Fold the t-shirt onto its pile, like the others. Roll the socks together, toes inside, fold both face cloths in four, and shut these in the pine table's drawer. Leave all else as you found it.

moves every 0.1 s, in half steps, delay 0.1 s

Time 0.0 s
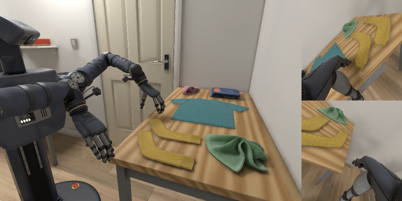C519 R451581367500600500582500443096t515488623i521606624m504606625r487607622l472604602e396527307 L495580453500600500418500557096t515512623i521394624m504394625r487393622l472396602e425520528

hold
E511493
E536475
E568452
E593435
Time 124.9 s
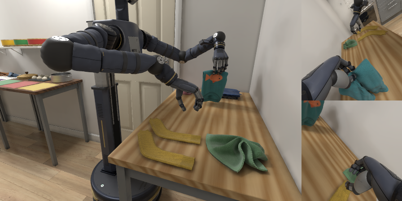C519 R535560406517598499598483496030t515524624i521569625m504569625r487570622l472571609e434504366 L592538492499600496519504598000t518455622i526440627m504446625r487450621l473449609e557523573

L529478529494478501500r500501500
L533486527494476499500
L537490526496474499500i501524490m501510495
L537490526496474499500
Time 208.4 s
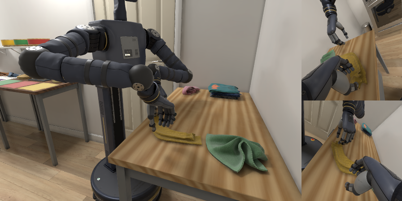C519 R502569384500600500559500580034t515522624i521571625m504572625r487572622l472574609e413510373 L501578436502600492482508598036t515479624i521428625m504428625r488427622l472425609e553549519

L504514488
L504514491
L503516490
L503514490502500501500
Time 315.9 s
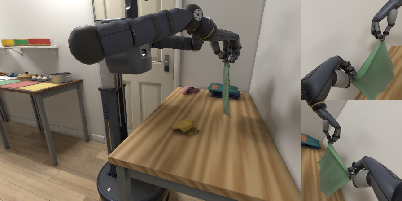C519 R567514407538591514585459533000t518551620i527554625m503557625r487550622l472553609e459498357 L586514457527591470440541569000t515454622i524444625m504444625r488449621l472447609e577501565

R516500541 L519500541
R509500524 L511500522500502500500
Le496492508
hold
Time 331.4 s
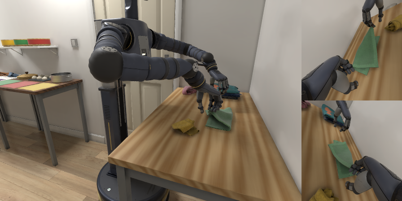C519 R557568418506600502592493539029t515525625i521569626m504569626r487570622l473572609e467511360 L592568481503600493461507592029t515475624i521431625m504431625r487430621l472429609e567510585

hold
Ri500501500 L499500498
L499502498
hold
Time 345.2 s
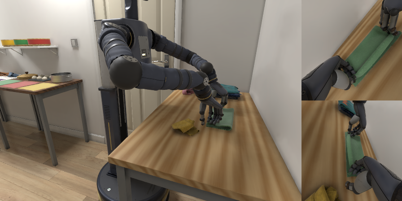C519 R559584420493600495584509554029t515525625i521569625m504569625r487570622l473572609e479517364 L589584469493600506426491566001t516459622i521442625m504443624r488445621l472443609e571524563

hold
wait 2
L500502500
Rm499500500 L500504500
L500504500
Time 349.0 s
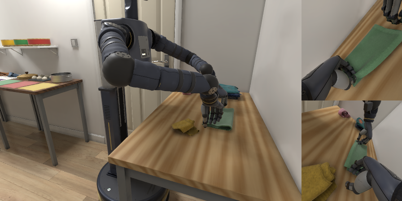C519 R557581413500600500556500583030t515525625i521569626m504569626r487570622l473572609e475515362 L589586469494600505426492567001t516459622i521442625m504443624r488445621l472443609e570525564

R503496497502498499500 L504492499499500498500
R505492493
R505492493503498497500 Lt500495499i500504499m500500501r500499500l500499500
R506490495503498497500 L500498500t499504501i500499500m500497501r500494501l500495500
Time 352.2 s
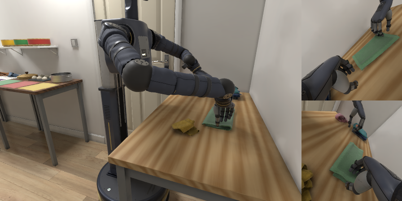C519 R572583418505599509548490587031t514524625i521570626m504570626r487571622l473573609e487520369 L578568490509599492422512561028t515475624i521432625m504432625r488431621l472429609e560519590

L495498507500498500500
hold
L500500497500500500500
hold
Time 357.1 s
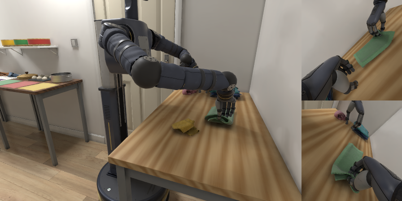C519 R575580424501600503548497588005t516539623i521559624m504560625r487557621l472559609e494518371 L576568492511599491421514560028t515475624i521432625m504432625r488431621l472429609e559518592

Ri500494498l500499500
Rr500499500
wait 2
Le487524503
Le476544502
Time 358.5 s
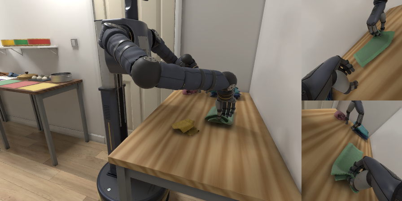C519 R575580423501600503548496588004t516540622i521558624m504560624r487555621l472558609e493518371 L576568492510599491421514560028t515475624i521432625m504432625r488431621l472429609e546539590

hold
Le490512495
hold
hold
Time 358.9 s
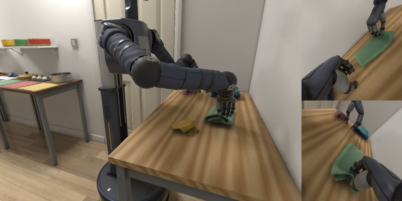C519 R575580423502600503548496588004t516540622i521558624m504560624r487555621l472558609e493518371 L576568492510599491421514560028t515475624i521432625m504432625r488431621l472429609e540546588

R500498503498500501500
R505490509495500504500
R509480516491500505500
R511476519488500505500
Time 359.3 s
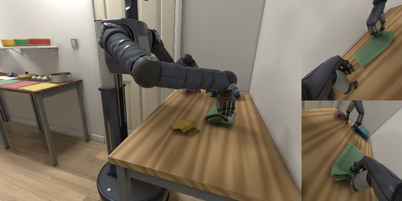C519 R576579424500600502548498588004t516539622i521558624m504559624r487555621l472558609e495518371 L576568492511599491421514560028t515475624i521432625m504432625r488431621l472429609e540546588

R508476519488500505500
R508476519490500506500
R508476519490500506500
R512482524490500506500
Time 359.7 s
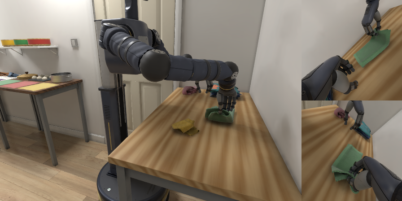C519 R578574428496600493548508587004t516539622i521558624m504559624r487555621l472558609e501513374 L576568492511599491421514560028t515475624i521432625m504432625r488431621l472429609e540546588

R515486527490500506500e536478522
R516488528490500506500
R516488528488500505500
R515488530488498505500
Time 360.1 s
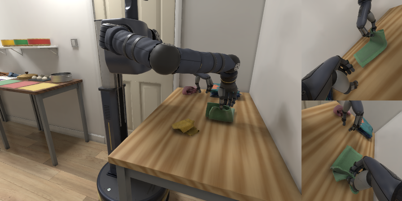C519 R580570433491599485548517586004t516539623i521558624m504559624r487555621l472558609e508509378 L576568492511599491421514560028t515475624i521432625m504432625r488431621l472429609e540546588

R515488530490500506500
R515494530490500506500
R517498530490500503500
R519500531490500503500
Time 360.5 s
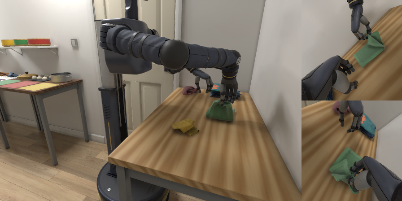C519 R583568439487596477546526585004t516539623i521558624m504559624r487555621l472558609e516506385 L576568492511599491421514560028t515475624i521432625m504432625r488431621l472429609e540546588

R517500533490500506500
R517502533490500506500
R516502531490500506500
R517506530491500505500
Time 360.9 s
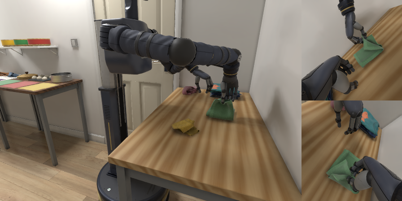C519 R587568446483594470545535582004t516539623i521558624m503559624r487555621l472558609e523505394 L576568492511599491421514560028t515475624i521432625m504432625r488431621l472429609e540546588

R516510528493500504500
R513514528493500504500e522496542
R513514528491500505500
R516512528490500503500
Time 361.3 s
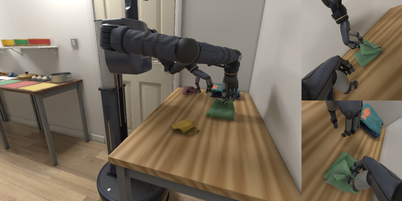C519 R591570452479591464544542580004t516539623i521558624m503559624r487555621l472558609e529504404 L576568492511599491421514560028t515475624i521432625m504432625r488431621l472429609e540546588

R515514527491500502500
R512514524496500501500
R510514521497498503500
R510516518
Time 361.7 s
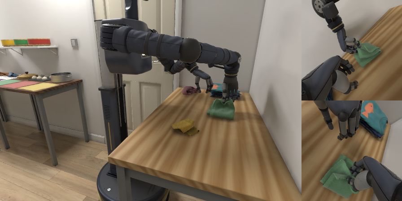C519 R594573458477588458543547577004t516539623i521558624m503559624r487555621l472558609e533505414 L576568492511599491421514560028t515475624i521432625m504432625r488431621l472429609e540546588

R510516518497500500500
R510516518497500500500
R509516516498500501500
R506510510498500501500
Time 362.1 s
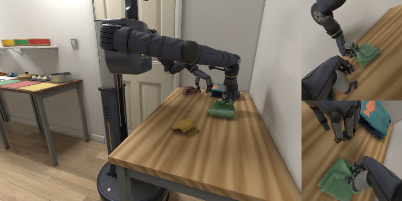C519 R596577462476587457542549576004t516539623i521558624m503559624r487555621l472558609e535507422 L576568492511599491421514560028t515475624i521432625m504432625r488431621l472429609e540546588

hold
hold
R499500498
hold
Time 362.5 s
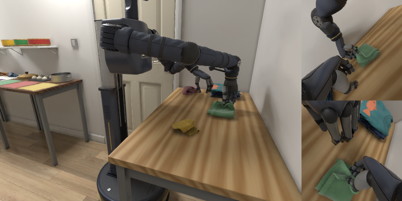C519 R597578463476586456541550576004t516539622i521558624m503559624r487555621l472558609e535508425 L576568492511599491421514560028t515475624i521432625m504432625r488431621l472429609e540546588

R500504500503500497500
R499506498509500495500
R499508498510502494500
R499508498510502494500
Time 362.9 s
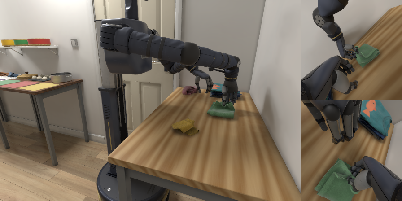C519 R597579463478588458542547577004t516539622i521558624m503559624r487555621l472558609e534509422 L576568492511599491421514560028t515475624i521432625m504432625r488431621l472429609e540546588

R500506500
R500502500503500500500
hold
hold
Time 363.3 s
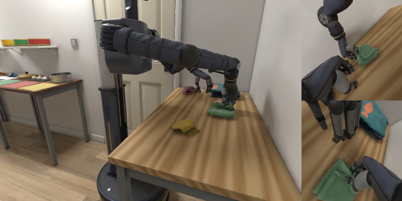C519 R597580463479591463544542579004t516540622i521558624m503559624r487555621l472558609e533510419 L576568492511599491421514560028t515475624i521432625m504432625r488431621l472429609e540546588

R501500502505500496500
R503500503509500495500
R503500503510500494500t500505499i500497500m501499500r500502500l500501500
R501500504510500494500t499497501i500502501m501502501r500506500l500506500
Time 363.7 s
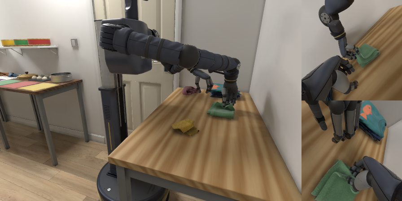C519 R597580464481592466545539581004t516540622i521558624m503559624r487555621l472558609e533511418 L576568492511599491421514560028t515475624i521432625m504432625r488431621l472429609e540546588

R501500504510500494500t499491502i500505501m500504501r500508500l500508500
R501500504510500494500t499490501i500506500m500504500r500508500l500508500
R503500503510500494500t499489501i500507500m500506500r500507500l500507500
R504500505512498492500t500495500i500503500m500503500r500503500l500503500
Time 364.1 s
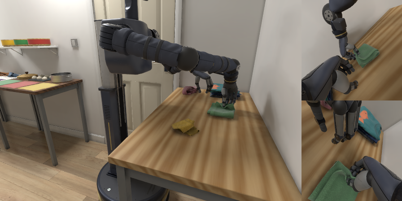C519 R598581465486595474546530583015t515533624i521562625m504563625r487563621l472565609e531513414 L576568492511599491421514560028t515475624i521432625m504432625r488431621l472429609e540546588

R502500506513498494500t500496500i500504500m500503500r500504500l500503500
R502502506513500494500t500497500i500503500m500503500r500503500l500503500
R502500506513500494500
R502500506512500492500t500497500i500503500m500503500r500503500l500503500
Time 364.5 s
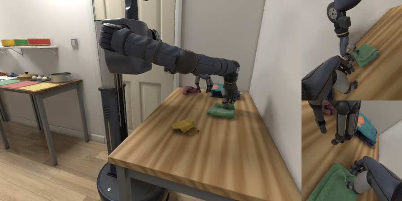C519 R599581467491598483547520586026t515527624i521567625m504567625r487568621l473569609e529515411 L576568492511599491421514560028t515475624i521432625m504432625r488431621l472429609e540546588

R502500506512500492500
R502500506513500494500t501497500i500502500m500502500r500503500l500503500
R502498506513500494500m500502500
R504500507512500492500i500501500
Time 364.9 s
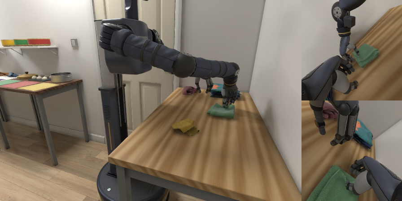C519 R600581468496600492548509587031t515524624i521570625m504570625r487571621l473572609e527518408 L576568492511599491421514560028t515475624i521432625m504432625r488431621l472429609e540546588

R506498510512500492500t500499500
R508498512512500492500i500501500m500501500l500501500
R508500512513500494500
R506500513513500494500t500499500r500501500
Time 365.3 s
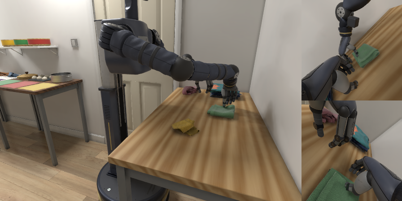C519 R601580471501600502548498588034t515522624i521571625m504572625r487572621l473574609e525522406 L576568492511599491421514560028t515475624i521432625m504432625r488431621l472429609e540546588

R507498515512500492500
R507496515510502494500
R502488512507502496500
R494478508506504498500
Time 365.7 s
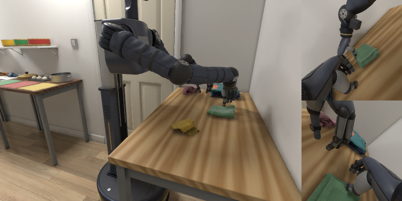C519 R603580474506599511548488587035t515521624i521572625m504572625r487573621l473575609e524525407 L576568492511599491421514560028t515475624i521432625m504432625r488431621l472429609e540546588

R492474506503504497500
R492474506503504497500
R492474506503504497500
R492474506502504499500e500484484
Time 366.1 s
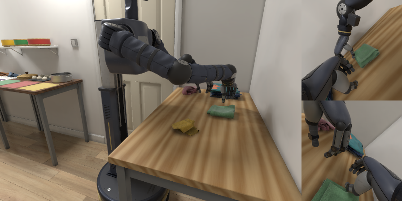C519 R602575476508599514550484585036t515521624i521572625m504572625r487573621l473575609e523524404 L576568492511599491421514560028t515475624i521432625m504432625r488431621l472429609e540546588

R495484504
hold
R500500500
hold
R496498495500502500500
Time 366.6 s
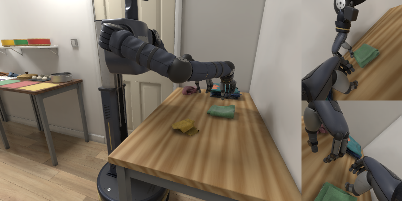C519 R601571477509599514552483584036t515521624i521572625m504572625r487573621l473575609e523522402 L576568492511599491421514560028t515475624i521432625m504432625r488431621l472429609e540547588

R487490472498510501500
R477480448498516501500
R471476438498518501500
R467478436498518504500r500499500l500499500
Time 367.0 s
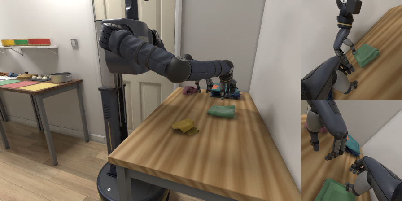C519 R598569471510599513557484580036t515521624i521572625m504572625r487573621l473575609e519520396 L576568492510599491421514560028t515475624i521432625m504432625r488431621l472429609e540546588

R464488439498518504500t500501500m500499500e461482444
R462500440497520503500t500500501m500499500r500498500e455486447
R460506440498520501500t500504500i500498500e450494450
R458506438500520503500t500502500m500498500l500499500
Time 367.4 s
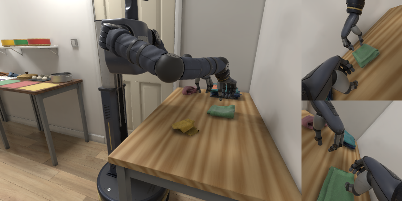C519 R591567457509599510569486571035t515522624i521572625m504572625r487572621l473574609e510517383 L576568492510599491421514560028t515475624i521432625m504432625r488431621l472429609e540546588

R458504438500520503500t500505499i500497500
R460504440498520501500t500501500i500499500m500498500r500499500l500498500
R460506440498518501500t500504500i500498500
R460504440497518503500t500500501i500499500m500499500r500498500l500498500
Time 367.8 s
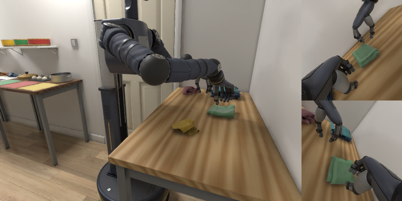C519 R581568444510599508579487560029t515525624i521569625m504570625r487571621l473573609e498517373 L576568492510599491421514560028t515475624i521432625m504432625r488431621l472429609e540546588

R460504440498520504500t500503500i500498500m500499500
R462504446500518503500t500499500i499500500
R476502465500512500500
Ri500501500
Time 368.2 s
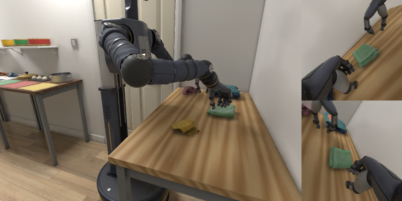C519 R573569431509599506587489548026t515527624i521568625m504569625r487569621l473571609e485516366 L576568492510599491421514560028t515475624i521432625m504432625r488431621l472429609e540546588

hold
hold
hold
R499498498e504488499
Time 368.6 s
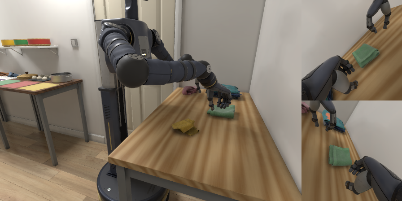C519 R572569429510599505588489546028t515526624i521568625m504568625r487569621l473571609e483516366 L576568492510599491421514560028t515475624i521432625m504432625r488431621l472429609e540546588

R500492500e504484499 Le494494502
R500484500e501484502 L500502500e493488504
R498478501e500480500 Le491482505
R500474500e500474500 Le488478505
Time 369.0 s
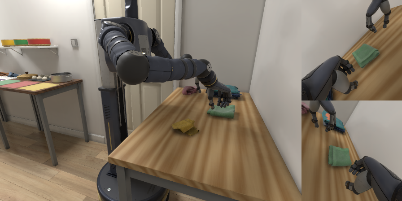C519 R572567429509599505588489546028t515526624i521569625m504568625r487569621l473571609e484513365 L576568492511599491421514560028t515475624i521432625m504432625r488431621l472429609e539545588

R500470500e501468502 Le485474504
R500466500e501466502 Le484472506
R500462500e500462500 L500502500e483470504
R500460500e500460500 Le483468504
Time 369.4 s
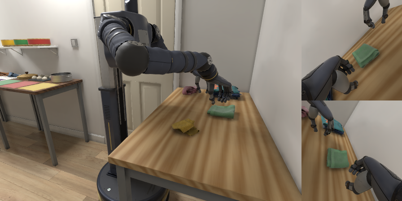C519 R572560429510599505588489546028t515526624i521568625m504568625r487569621l473571609e484507365 L576568492511599491421514560028t515475624i521432625m504432625r488431621l472429609e537539589

R500458500e500458500 Le484466503
R500460500e500458500 Le484466503
R498460501e500460500 Le486468502
R498462501e500462500 Le487470500
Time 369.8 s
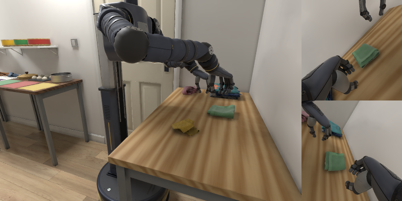C519 R572551429510599505588489546028t515526624i521568625m504568625r487569621l473571609e484497365 L576568492510599491421514560028t515475624i521432625m504432625r488431621l472429609e533532590

R500464500e500464500 Le487472500
R500466500e500466500 L500498500e489474499
R500472500e500472500 Le489478499
R500478500e500478500 Le492482499
